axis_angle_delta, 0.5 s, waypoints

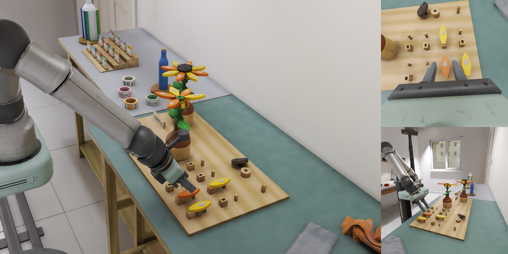R 430 -367 76, 62 0 -79, 0 -100 0, 40. Base. Camera -49 -1157 816, 44 73 -52, 87 -49 5

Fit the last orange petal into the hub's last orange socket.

position: 1.3 -0.1 -3.0; rotation: -0.04 0.07 1.00 0.5
